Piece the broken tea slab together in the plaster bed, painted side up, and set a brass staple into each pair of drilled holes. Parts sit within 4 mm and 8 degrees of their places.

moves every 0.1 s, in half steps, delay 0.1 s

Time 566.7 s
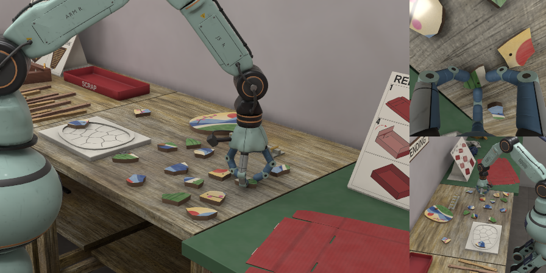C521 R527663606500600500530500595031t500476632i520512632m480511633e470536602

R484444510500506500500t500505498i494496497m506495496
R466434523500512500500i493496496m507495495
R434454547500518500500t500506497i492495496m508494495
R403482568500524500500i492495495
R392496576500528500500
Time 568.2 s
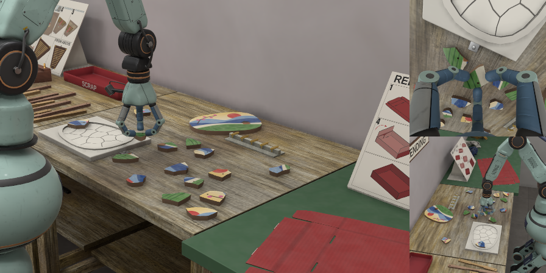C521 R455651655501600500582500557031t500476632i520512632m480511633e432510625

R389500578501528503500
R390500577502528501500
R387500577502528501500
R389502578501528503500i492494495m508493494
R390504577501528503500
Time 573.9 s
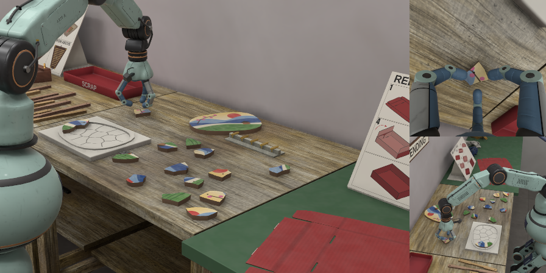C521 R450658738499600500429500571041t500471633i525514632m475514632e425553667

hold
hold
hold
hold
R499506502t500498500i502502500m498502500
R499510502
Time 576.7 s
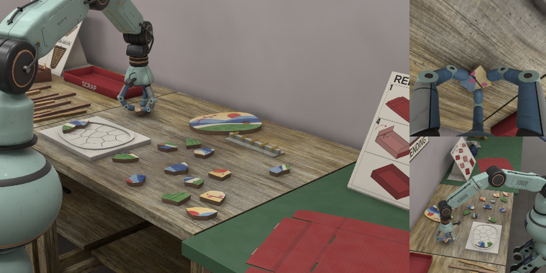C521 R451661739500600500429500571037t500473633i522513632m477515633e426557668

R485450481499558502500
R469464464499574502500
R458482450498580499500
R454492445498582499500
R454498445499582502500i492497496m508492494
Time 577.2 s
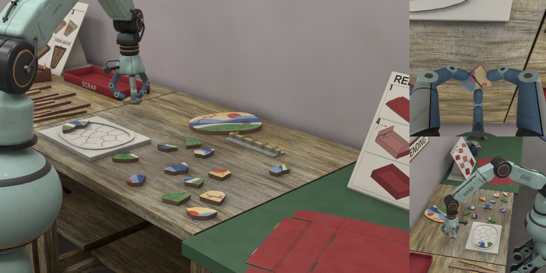C521 R444651730500600500484500599037t500473633i522513632m477515633e422542662

R455498443499584502500
R455498443500584500500
R453500443500582500500
R453502443499584502500
R454502445499584502500
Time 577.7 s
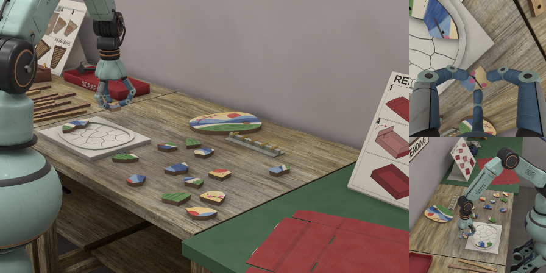C521 R431651714500600500559500581037t500473633i522513632m476514633e417528655

R458508450499578502500
R463516457500570500500
R472520466498552499500
R480520474499532502500
R488516485499516502500
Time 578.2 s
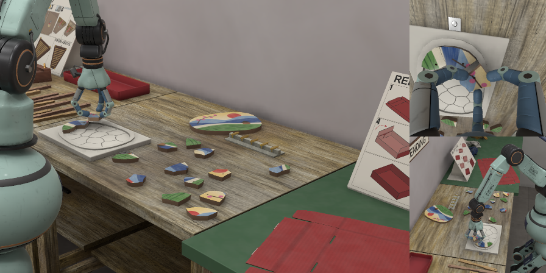C521 R421654703500600500594500533037t500473633i522513632m476514633e413522651

hold
R498500499500502500500
hold
Rt500507496i493497497m509492494
hold
hold
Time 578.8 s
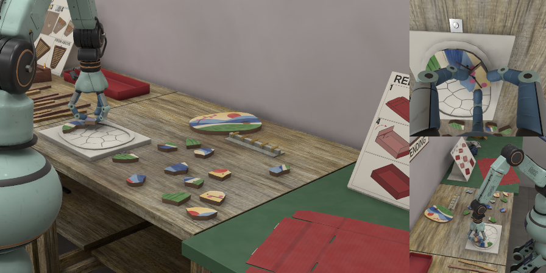C521 R419656701499600500597501526037t500473633i522513632m476514633e413523651

R502500501
R502502501498504499500
R502506501
R499508502
R500508500
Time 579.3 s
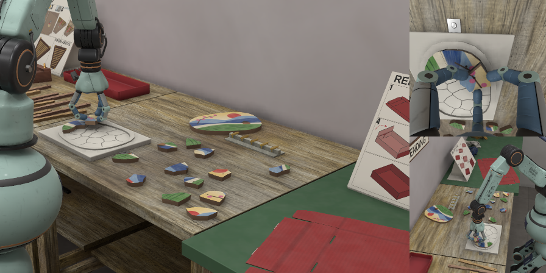C521 R420656701500600499597500524037t500473633i521513632m476514633e413523652

R498508499499500502500
R498506499498500504500
R500506500496500507500
R503506499495502509500
R503504499495502509500
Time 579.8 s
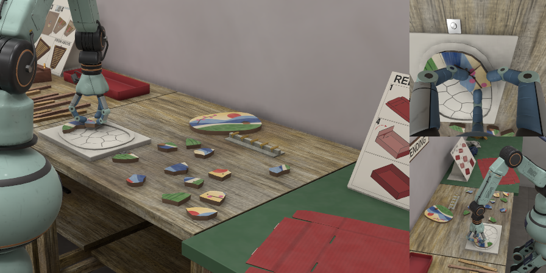C521 R419659701497600498597504524037t500473633i521513632m476514633e414525653

R500502500496500507500
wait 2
R500500500
hold
Rt500504498i497499499m505496497
Rt500499500i499500500m501500500
Rt500498500i502501500m498501500
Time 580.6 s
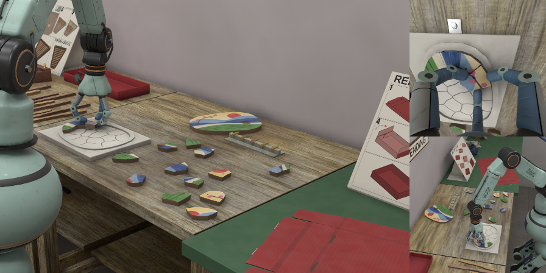C521 R419659701492600495597509524037t500473633i521513632m476514633e415527654

Rt500497500
Rt500498500i503501500
hold
R501492498
R504478497i501500501m501500500
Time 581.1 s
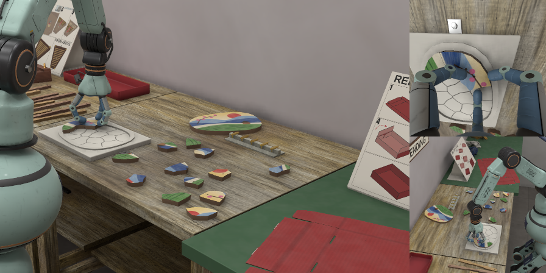C521 R419659701492600495597509524042t500470633i524514632m474515633e415527654

R516470481500498500500
R535468457501494498500
R556476430503490499500i501500500
R572488411503486499500
R579498401501482498500
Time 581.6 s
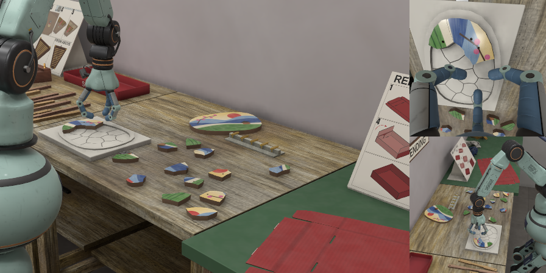C521 R429652689493600497595508529043t500470633i525514633m475515633e418519646

R581500397501482498500
R583500398501482498500
R584500397501482498500
R583500398499482497500
R583500398500482496500
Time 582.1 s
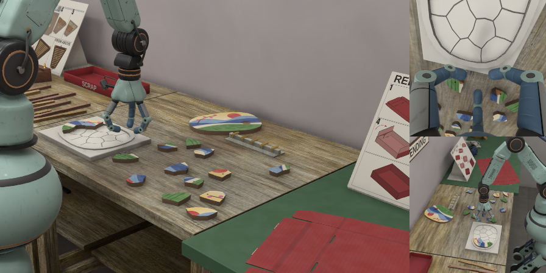C521 R451652661494600498589506545043t500470633i526514633m475515633e429513632

R582502396502482496500
R584500397502482496500
R584500397499482497500
R584500397499482497500
R584502397500482496500
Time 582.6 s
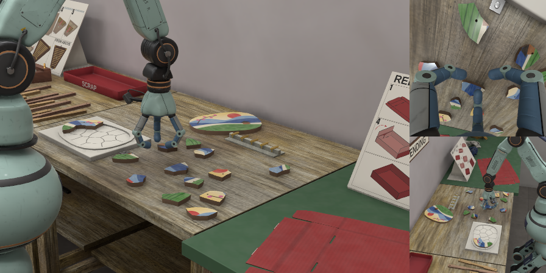C521 R473652633496600499580503560043t500470633i526514633m475515633e440512617

R583502398500484496500
R576510406500484496500
R565524421499486497500
R549532442499490497500
R531532466
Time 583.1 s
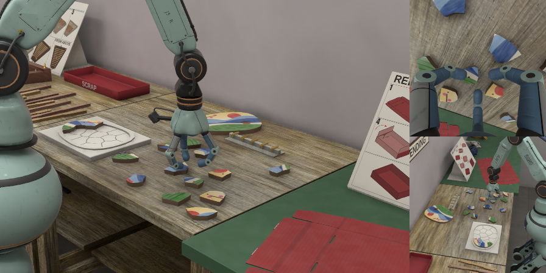C521 R491654610499600500571501570043t500470633i526514633m475515633e451516604

R513524482
R504510496
hold
hold
hold
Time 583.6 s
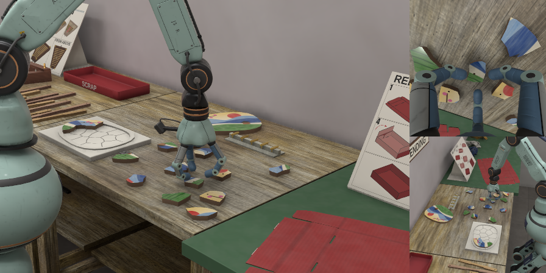C521 R495659605500600500570500571043t500470633i526514633m475515633e456520603

hold
R498506499500498500500t500501500i499500500
R498510499
R497514501
R499516502
R500514500
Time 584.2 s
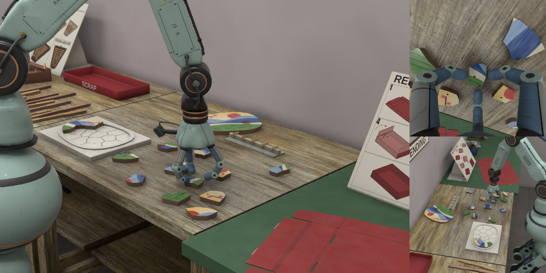C521 R495662605500600500570500572042t500471633i525514633m475515633e457521603

R500510500
R500506500
hold
hold
Rt500505500i496497500m505497500
hold
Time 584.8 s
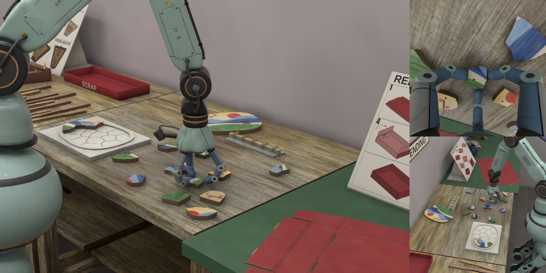C521 R495664605500600500570500572042t500471633i525514633m475515633e459522603

Rt500505500i495497500
Rt500501500i499499500m504498500
Rt500501498i496498497m503498497
Rt500504496i493496495m507496495
Rt500506496i490494494m509495494
Rt500507496m507496496
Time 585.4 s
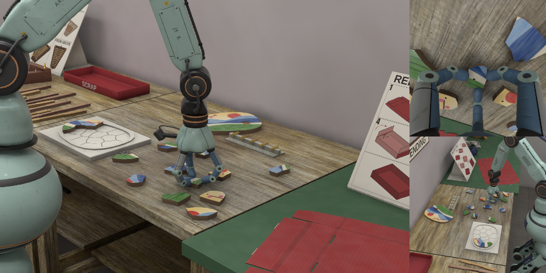C521 R495664605500600500570500572033t500474633i521513632m480512632e459522603

R500498500i492493495m505497498
R500484500i492492495m503498499
R497468501
R490446515500510500500
R478434534500522500500i493490494
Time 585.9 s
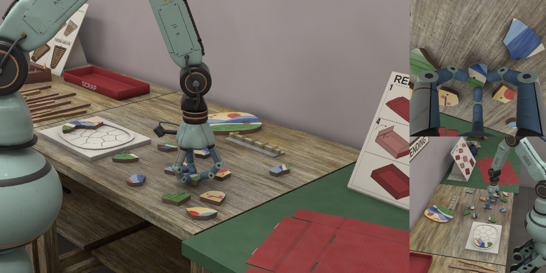C521 R495660605500600500570500572031t500474632i520514632m483510631e456520603

R453454566500532500500
R433482594502542501500
R423498604501546503500
R417500606499548502500
R415500603500548500500i493489494m501499499
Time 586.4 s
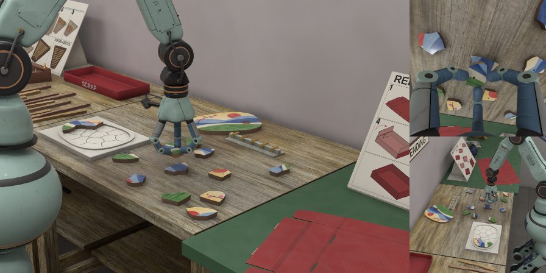C521 R481651624500600500589500546031t500474633i521513632m483510631e443511611

R411500601502548501500
R408502599502548501500
R406502598502548501500
R403500594502548501500i493489494m500500501
R401500589502546501500
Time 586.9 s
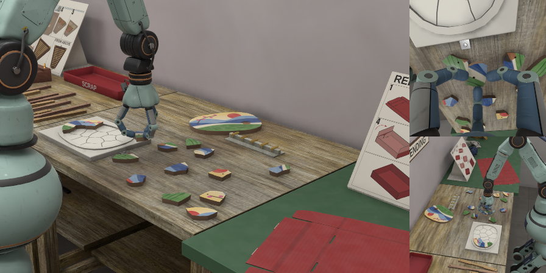C521 R457651652500600499600500502031t500474633i521513632m483510630e431510624

R398500587504546502500i493490494m504497497
R396500586504548502500
R394502581502548501500m503499498
R395504575501546503500
R404512566501540503500
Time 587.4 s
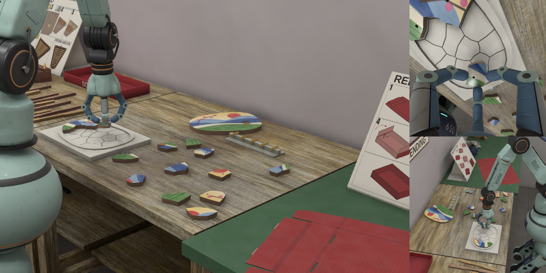C521 R429651675501600500591499458031t500473633i521512632m484509630e418511636

R418520555502532501500
R444524536502520501500
R465524520
R487514509501502503500
hold
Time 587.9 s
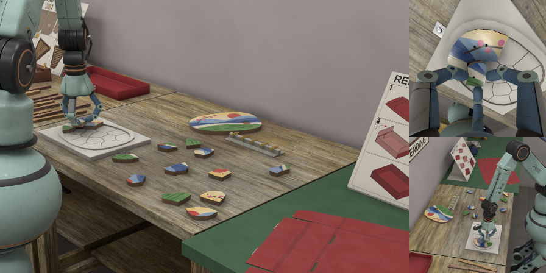C521 R411656688500600500578500437031t500473633i521512632m484510630e409517646

Rm501498499
hold
hold
R499500497500502500500
R497502492497506501500
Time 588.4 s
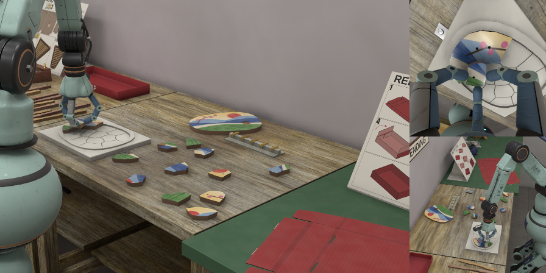C521 R410656688499600500578501437031t500473633i521512632m483509630e409517647

R498504490497510501500
R499506493497508501500
R499508497
R498510499500500504500
R500510500502500510500
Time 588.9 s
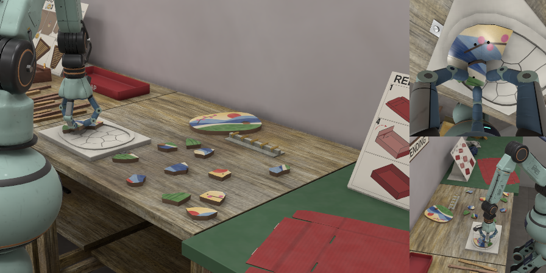C521 R410657686499600498574500433031t500473633i521512632m483509630e409518647

R503508499504500513500
R503506499504500513500
R501504498504500509500
R500502500
hold
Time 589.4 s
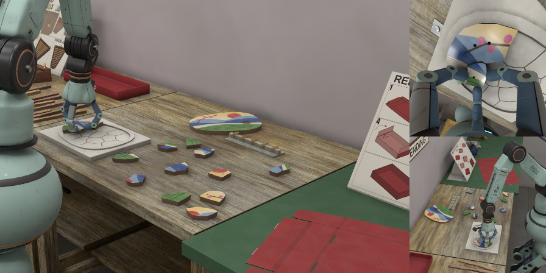C521 R410659686489599501574509433031t500473633i521512632m483509630e413519648

hold
Rt500504498i497495498m501499500
Rt500499500i499500500m501500500
Rt500498500i502501500m498501500
Rt500495500i504502500m496502500
Rt500497500m495503500
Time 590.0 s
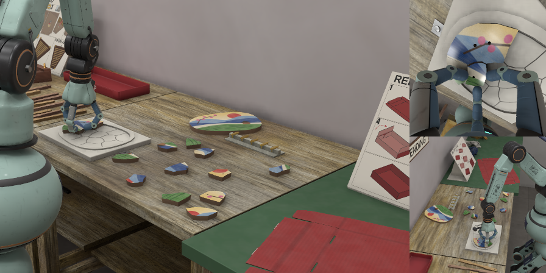C521 R410660686488599502574510433031t500473633i521512633m483509631e413519648

Rt500499500i502501500m494504501
R503492499
R504476497t500501500m497503502
R522466487500502500500t500501500m498502501
R551468470498506499500
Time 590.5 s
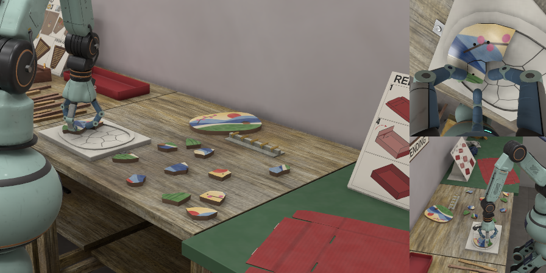C521 R410657686489599502574510433041t500470633i525514633m477513632e413517646

R581476451498512499500
R600490439498518499500
R610498428496520498500
R611500422496520496500
R607502417496520496500
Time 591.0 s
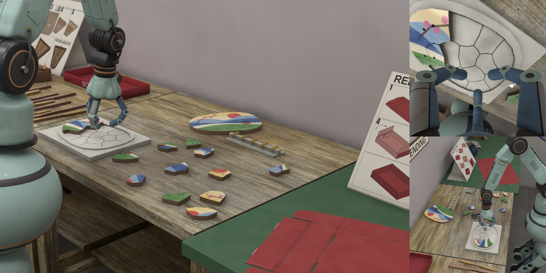C521 R433652672489599502565509424041t500471633i525514633m475514632e423512635

R604502414497520496500
R602500413497520496500
R600500409496520496500
R598500404496520496500
R595502400498520495500
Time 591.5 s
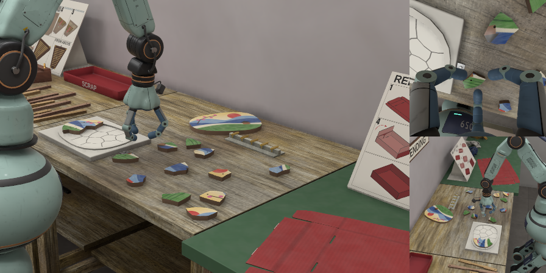C521 R460652648492600502549506413041t500471633i525514633m475514632e436512623

R589502399498520495500
R585500397496520496500
R583500394496520496500
R577502391496520496500
R576502388498520495500
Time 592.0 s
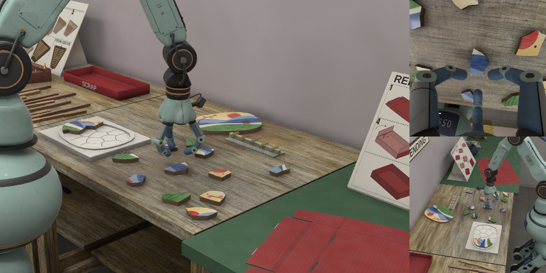C521 R485652620495600502532503405041t500471633i525514633m475514632e447513609

R574502385498520495500
R564508391496520496500
R552520405496516496500
R540528430497510496500
R526530453
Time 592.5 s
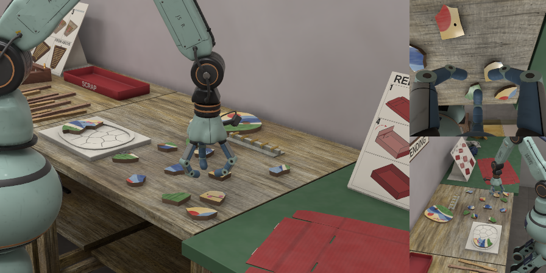C521 R502654591499600501514501401041t500471633i525514633m475514632e457518594

R513522475498502499500
hold
hold
hold
hold
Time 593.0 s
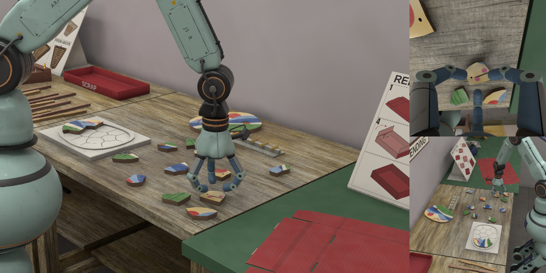C521 R506658585500600500512500401041t500471633i525514633m475514632e461522591

hold
R500506500t500495503i505503503m494503504
R500514500t500495502
R500518500i505503503
R499518502m498501501
R499518502
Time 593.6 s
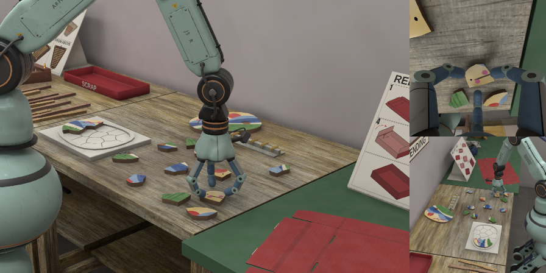C521 R506660585500600500512500401050t500467635i529516635m471517636e462524591

R500514500
R500508500
hold
hold
hold
Rt500506498i496498497m504498497
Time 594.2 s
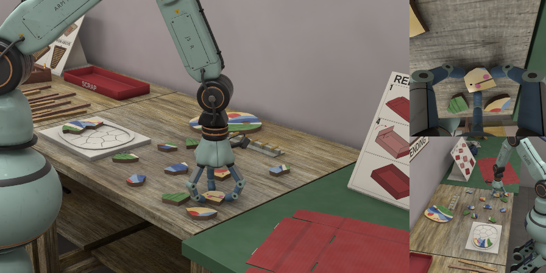C521 R506664585500600500512500401053t500466635i530517636m470517636e464526591

hold
Ri496498497m504498497
Rt500497501i501500500m499500500
Rt500499500i497498499m503498499
Rt500503499i493496498m507496498
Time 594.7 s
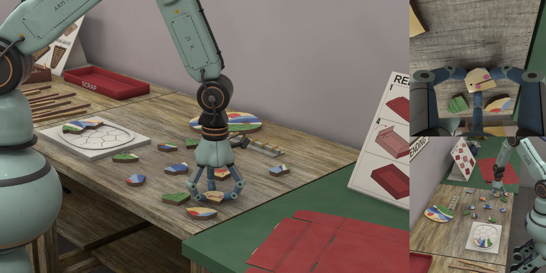C521 R506664585500600500512500401048t500469634i528516634m472516634e464526591

Rt500506498i490495496m510495496
Ri492496496m508496496
Rt500504497i495497496m505497496
Rt500503497i496498497m505497497
R500492500
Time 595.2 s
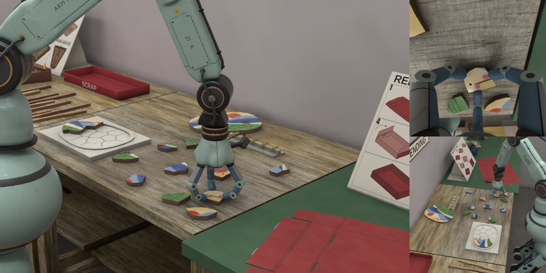C521 R506664585500600500512500401044t500470633i525514632m474515633e464526591

R500478500
R496458504501492498500
R487436518500478500500t500504498i495497498m506496497
R469442543500456500500
R450470573500436500500t500506498i493496497m508495496
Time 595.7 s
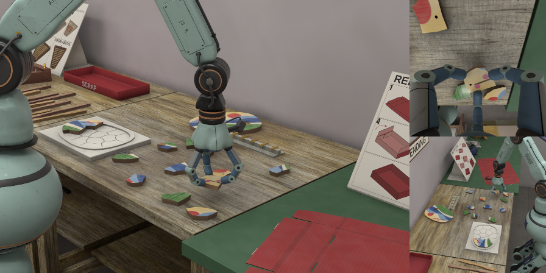C521 R504655586500600500520500402044t500469632i526514632m474515633e458519592

R435490593499426502500
R433498598501422503500t500507497i492496496m509494495
R433500598502420501500
R433500598502420501500
R430500599501420503500
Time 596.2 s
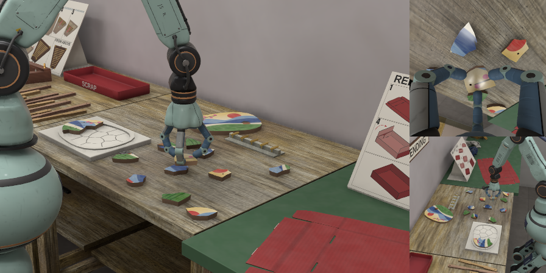C521 R486651613500600500582500443044t500470633i525514632m474515633e447512604

R430500599502420501500
R430500599502420501500
R431500597502422501500
R432500600502422501500
R432500600501422503500
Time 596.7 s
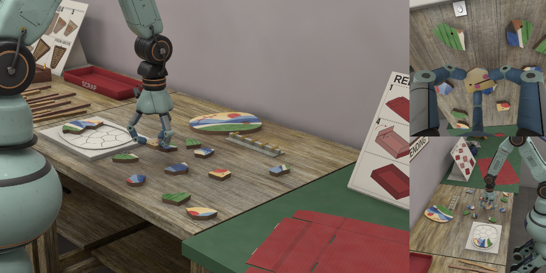C521 R469651637500600500600500508044t500470633i525514632m474515633e437510617

R430500599501422503500
R430500599502420501500
R431500597502420501500
R433500598502422501500
R430500599502422501500
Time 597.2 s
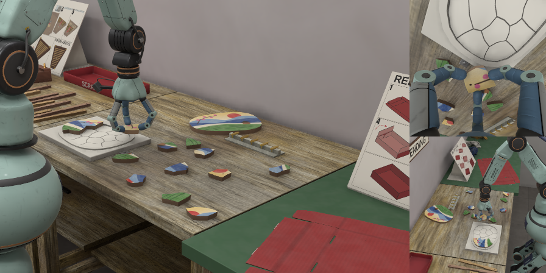C521 R448651666500600499561501579044t500470633i525514632m474515633e428512630

R431500597502422501500
R434506592502426501500
R444516579500440500500
R457524559500458500500
R472524537501478503500
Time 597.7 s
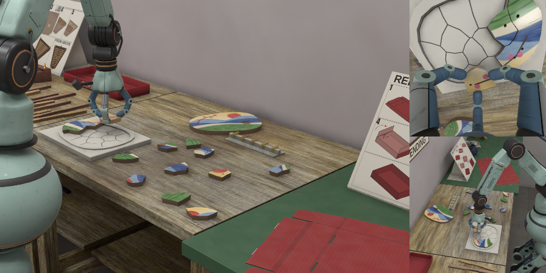C521 R432653690500600499501501600044t500470633i525514632m474515633e419517643

R486518520
R495508509502500501500
hold
hold
hold
hold
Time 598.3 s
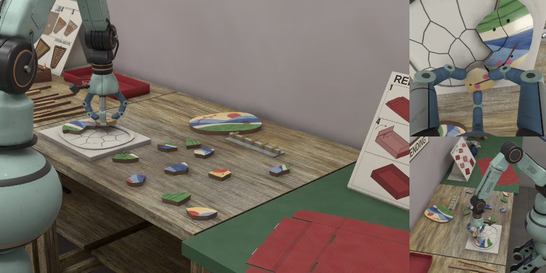C521 R429656695499600500495500600044t500470633i525514632m474515633e418521648

R501500498502498501500
R501502498506496505500
R501506498
R501508498504498502500
R500510500501500503500
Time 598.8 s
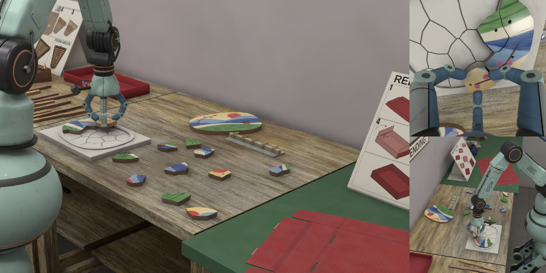C521 R429657694497600502493497600044t500470633i525514632m474515633e419521648

R500508500501500507500
R500508500500500509500
R501508498499500511500
R501506498500500509500
hold
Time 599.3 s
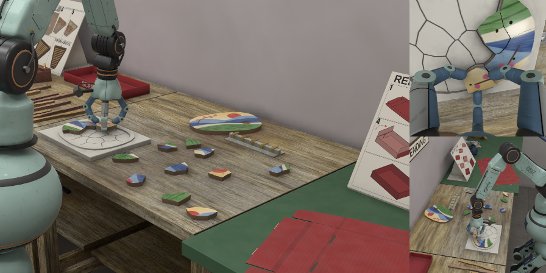C521 R429659694490599503493496600044t500470633i525514632m474515633e421523649

hold
R500498500t500505498i494496497m507495496
R500496500t500502499i498499499m502498499
R500494500t500499501i501501500m499501500
R500492500t500498503i502501500m498501501
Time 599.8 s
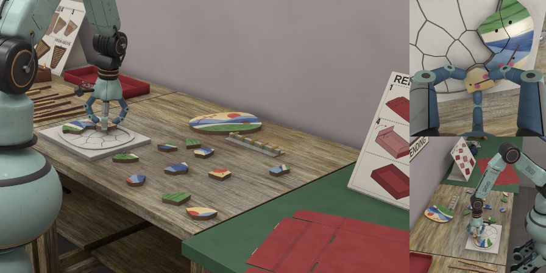C521 R429659694489599503493496600044t500470633i525514632m474515633e422523648

R503482499i502501500
R511472492t500499500i503502502m497501502
R537472476500494500500t500499499
R567478460501488498500m499501501
R592488446501482498500t500499500
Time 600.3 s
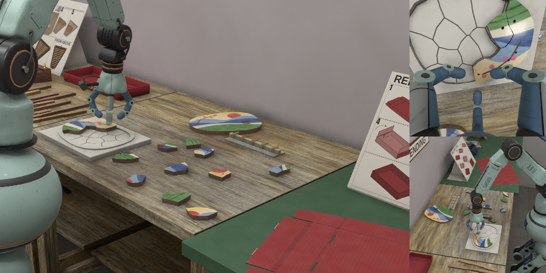C521 R434653691489599503490496599050t500467634i529516634m471516635e423520644

R606494437501474498500
R610500432502472496500
R613500431500472496500
R612500433500472496500
R613502431500472496500
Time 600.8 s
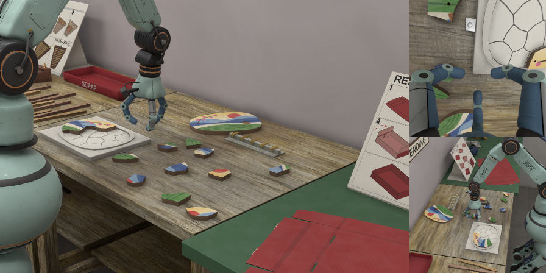C521 R464652673490600503466494594051t500467634i529517634m471517635e435519634

R611502431500472496500
R613500432500472496500
R610500432500472496500
R613502432500472496500
R612500433499472493500
